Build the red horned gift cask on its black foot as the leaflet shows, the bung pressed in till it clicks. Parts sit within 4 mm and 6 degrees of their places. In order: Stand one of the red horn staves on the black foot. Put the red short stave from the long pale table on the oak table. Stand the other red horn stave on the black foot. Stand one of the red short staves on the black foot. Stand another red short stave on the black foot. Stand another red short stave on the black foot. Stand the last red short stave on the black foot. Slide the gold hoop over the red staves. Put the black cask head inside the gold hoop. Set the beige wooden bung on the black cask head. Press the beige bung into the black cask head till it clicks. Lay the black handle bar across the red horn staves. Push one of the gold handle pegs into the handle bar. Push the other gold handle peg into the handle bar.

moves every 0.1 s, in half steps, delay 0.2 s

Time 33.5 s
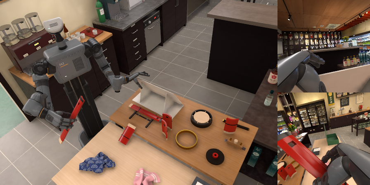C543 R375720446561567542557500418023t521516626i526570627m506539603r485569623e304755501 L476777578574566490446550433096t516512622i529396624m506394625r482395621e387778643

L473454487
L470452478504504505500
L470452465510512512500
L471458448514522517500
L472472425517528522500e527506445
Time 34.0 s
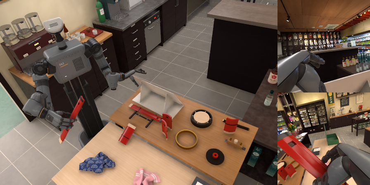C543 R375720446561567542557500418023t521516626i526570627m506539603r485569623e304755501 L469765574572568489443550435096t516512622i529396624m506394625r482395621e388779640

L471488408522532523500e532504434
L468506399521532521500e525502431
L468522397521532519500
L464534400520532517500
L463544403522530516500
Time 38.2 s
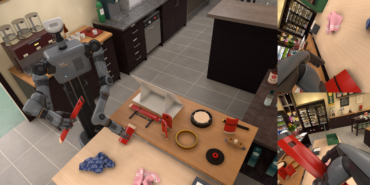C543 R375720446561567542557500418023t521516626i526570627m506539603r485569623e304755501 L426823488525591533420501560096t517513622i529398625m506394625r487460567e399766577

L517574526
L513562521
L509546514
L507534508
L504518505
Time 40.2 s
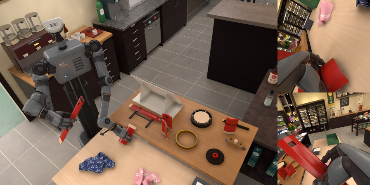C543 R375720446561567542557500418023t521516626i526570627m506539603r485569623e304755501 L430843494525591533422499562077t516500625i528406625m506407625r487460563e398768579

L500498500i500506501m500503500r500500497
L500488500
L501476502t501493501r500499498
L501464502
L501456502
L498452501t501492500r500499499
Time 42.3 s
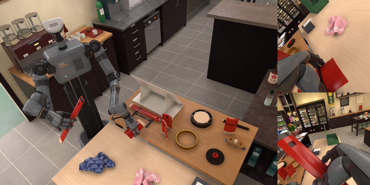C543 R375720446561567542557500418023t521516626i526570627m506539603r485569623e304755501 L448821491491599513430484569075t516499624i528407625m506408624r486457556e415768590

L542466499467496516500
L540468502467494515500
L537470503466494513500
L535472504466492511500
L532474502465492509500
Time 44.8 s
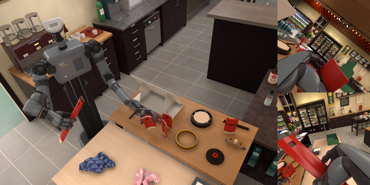C543 R375720446561567542557500418023t521516626i526570627m506539603r485569623e304755501 L479799493505509400401516497075t517499624i528407625m506408624r486457556e397779605

L504526499489474518500e490494474
L502518499493484511500t500492501m500502501e497496482
hold
hold
hold
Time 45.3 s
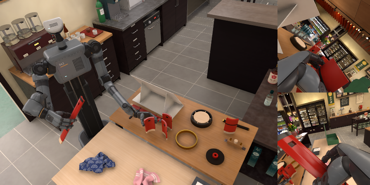C543 R375721446561567542557500418023t521516626i526570627m506539603r485569623e304756501 L480805493527499404404500473075t517499624i528407625m506408624r486457556e392778598

hold
hold
L502510499499500503500
L503518501e521498506
L503522503499500503500e526498509
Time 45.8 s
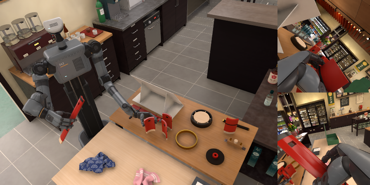C543 R375720446561567542557500418023t521516626i526570627m506539603r485569623e304755501 L480805493527498404404500473075t516500624i528407625m506409625r486457556e392778598

L503522503499500504500e523498505
L503516501e517498501
L501512502e510498499
L500510500e508498498
L500510500e508498498
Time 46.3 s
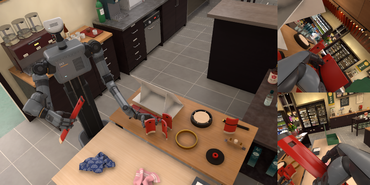C543 R375720446561567542557500418023t521516626i526570627m506539603r485569623e304755501 L481810494528498404404497472075t516500624i528407625m506409625r486457556e398777599

Le505498496
hold
hold
hold
Lt501496501i500503501m500501500
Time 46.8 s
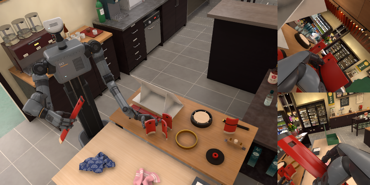C543 R375720446561567542557500418023t521516626i526570627m506539603r485569623e304755501 L481812494528498404404497472075t516500624i528407625m506409625r486457556e399776598

Lt501500500i500501500m500501500
Lt500501500i500499500m500499500
Lt500501500i500498500m500498500
Lt500502500i500498500m500497500
Lt500502500i500497500m500496500
Lt500508499i501492500m500489500r500501504
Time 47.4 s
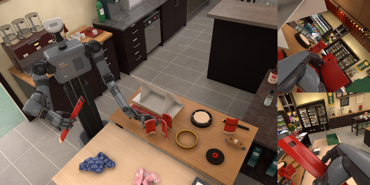C543 R375720446561567542557500418023t521516626i526570627m506539603r485569623e304755501 L481812494528498404404497472079t516502624i528406625m506408625r486457556e399776598

Lt501509498i501491499m500488499r500501505
Li501493498m500491499r500501505
Li500498499r500501505
Lr500501505
Lr500501504
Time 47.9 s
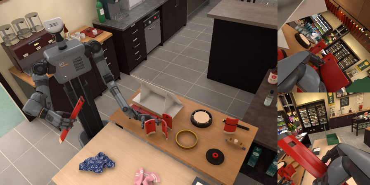C543 R375720446561567542557500418023t521516626i526570627m506539603r485569623e304755501 L481812494528498404404497472096t517511622i529398625m506394625r487458562e399776598

hold
hold
hold
hold
hold
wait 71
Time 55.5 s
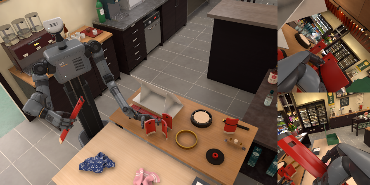C543 R375720446561567542557500418023t521516626i526570627m506539603r485569623e304755501 L481812494528498404404497472096t517512622i529397624m506394624r487460566e399776598

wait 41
L499500503
L493500519
L489498537
L485496551
L481492558497502499500e471518561
L479474553497510499500e471516568
L477456541499520496500
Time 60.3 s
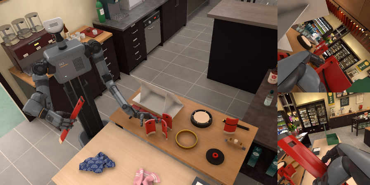C543 R375721446561567543557500418023t521516626i526570627m506539603r485569623e304755501 L479812501528499404404497472096t517512622i529396624m506394624r487460566e394779605

L477448528503530495500
L478448517507540496500
L478446509512542498500e466500504
L479450507519538500500e459500483
L478452505526532504500e480500490
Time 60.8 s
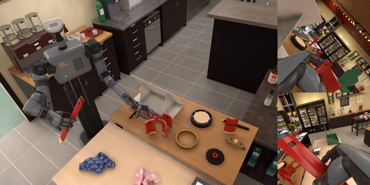C543 R375720446561567543557500418023t521516626i526570627m506539603r485569623e304755501 L472801511506500400400499494096t517512622i529396624m506394624r487460566e387782621

L476452503538528509500e499500496
L476452503548522512500e517500501
L481460506553510515500e537500505
L485472507555500516500e557498507
L489482505553492517500e572494509
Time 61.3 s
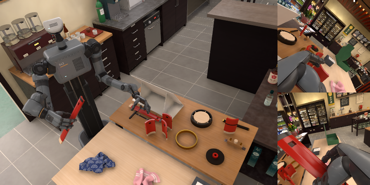C543 R375720446561567542557500418023t521516626i526570627m506539603r485569623e304755501 L465789512476529407403489522096t517512622i529396624m506394624r487460566e383782618

L494490506553484515500e586488507
L500502513552478513500e582482495
L505510517550474512500e562482472
L510518518549472510500
L512524519549470508500
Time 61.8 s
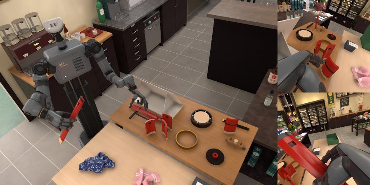C543 R375720446561567542557500418023t521516626i526570627m506539603r485569623e304755501 L463786516478567430405468500096t517512622i529396624m506394624r487460566e401779619

L513530521549468508500
L518536524546466507500
L521540527545464503500
L522544529544464499500
L523542526543466497500
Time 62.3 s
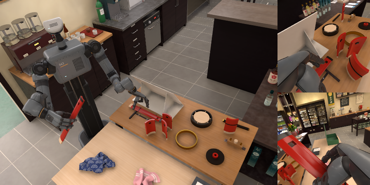C543 R375720446561567542557500418023t521516626i526570627m506539603r485569623e304755501 L466792523488590457413470461096t517512622i529396624m506394624r487460566e409775605

L522538524538468494500
L520534525533470492500
L519532528527474494500
L524534536517484495500
L525530538508494498500
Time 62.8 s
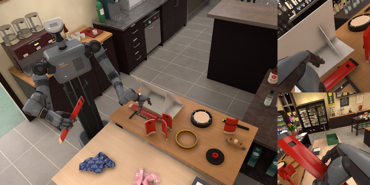C543 R375721446561567542557500418023t521516626i526570627m506539603r485569623e304755501 L474804532501600496434498425096t517512622i529396624m506394624r487460566e414770594

L514516525
hold
L499500498
hold
hold
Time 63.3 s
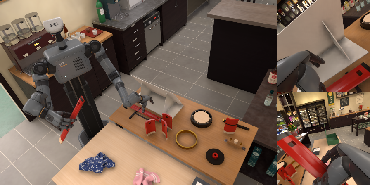C543 R375720446561567542557500418023t521516626i526570627m506539603r485569623e304755501 L478810540503600504440505420096t517512622i529396624m506394624r487460566e415769594

Lt501495501i500498499m500505501r500501501
Lr500500503
Lt501494501m500505501
Lt501493501i500498499m500505500r500500503
Lt501493501m500505500r500500503
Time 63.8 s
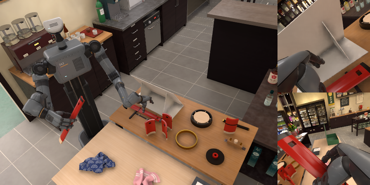C543 R375720446561567542557500418023t521516626i526570627m506539603r485569623e304755501 L478810539503600504440505421095t518508623i529397625m506397625r487460567e415769594

Lt501493500i500498499m500505500
Lt501493500m500505500r500499503
Li500498499m500505500r500499503
Lt500496500m500505500r500499503
Lt500498500i500498499m500505500r500499503
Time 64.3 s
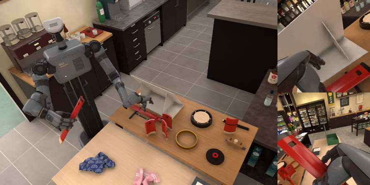C543 R375720446561567542557500418023t521516626i526570627m506539603r485569623e304755501 L478810539503600504439505421079t519498624i528400625m506405625r487460572e415769594

Lm500505500r500499503
Li500498499m500505499r500499503
L501502502i501494498m500513498r500497507
L497518505500502500500m500513498r500496507
L494538508m500513497r500496507
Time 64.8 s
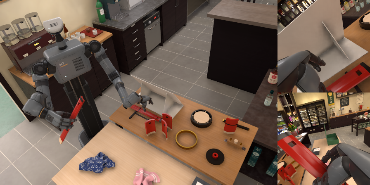C543 R375720446561567542557500418023t521516626i526570627m506539603r485569623e304755501 L478810539503600504439505421070t519495624i528403626m506413625r487458577e415769594

L492546509500502500500i501494498m500513496r500495507
L492542509498504501500i501494498m500512496r500495507
L495526506i501494498m500512495r500494507
Li501494498m500511494r500494507
L500500500m500511494r500493506
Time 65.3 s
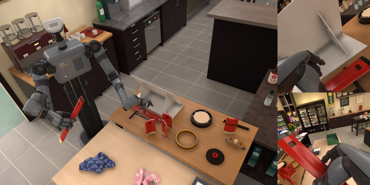C543 R375720446561567542557500418023t521516626i526570627m506539603r485569623e304755501 L477819541503600504438505422062t519494624i528399625m506434620r487452588e413771597

Li500497499m500510493r499493506
Li500497499m500507499r501505501
Li500499500m500509493r500504502
Li500501500m500509492r499492505
Lm500509492r499492506
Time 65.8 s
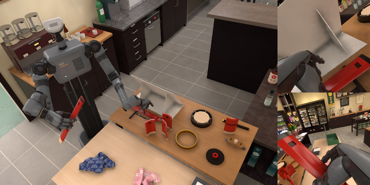C543 R375720446561567542557500418023t521516626i526570627m506539603r485569623e304755501 L476820541503600503437504422056t519494624i529394624m506450611r486444598e413772597

Li500504501m500508494r499491506
Li499506501r499492505
Lr499492504
Li500505501r499493504
Li499505500r500496503
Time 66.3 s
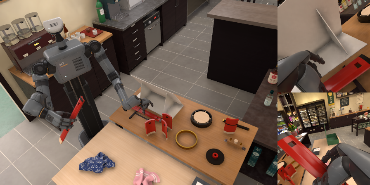C543 R375720446561567542557500418023t521516626i526570627m506539603r485569623e304755501 L476820541503600503437504422049t519495624i529397624m506462602r486438605e413772597

Li500505500r500497503
Li500504500r500497503
Li500505500r500497503
Li500505500r500497503
Lt497500500r501506502
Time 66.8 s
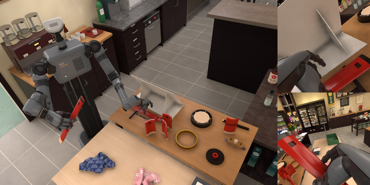C543 R375720446561567542557500418023t521516626i526570627m506539603r485569623e304755501 L477820541503600503437504422043t519494624i528407625m506464601r485427612e413772597

Lr500496503
Lr500494502
Lr499491502
Lr500494502
hold
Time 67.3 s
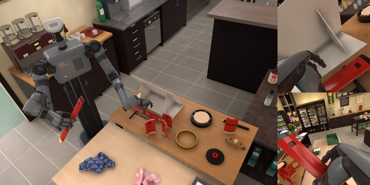C543 R375720446561567542557500418023t521516626i526570627m506539603r485569623e304755501 L477820541503600503437504422041t517494624i527411625m506464601r485423616e413772597

Lr500497502
Lr500497502
Lr500497502
Lr500496502
Lr500496501
Lr500497501
hold
L500504500
L500526500
